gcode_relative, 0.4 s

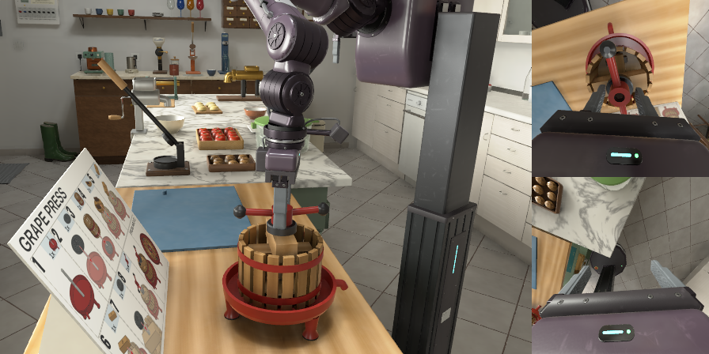R 422 -206 395, 0 0 -100, 0 -100 0, 110. L -141 616 196, 0 0 -100, -66 75 0, 53. Base. Camera -675 1121 500, 72 -63 -31, -65 -76 3

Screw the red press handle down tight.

T1 G91 G1 X-0.4 Y0.4 Z0.2
T2 G91 G1 X-0.7 Y0.2 Z14.0 A0.0 B0.0 C0.0 S56.4
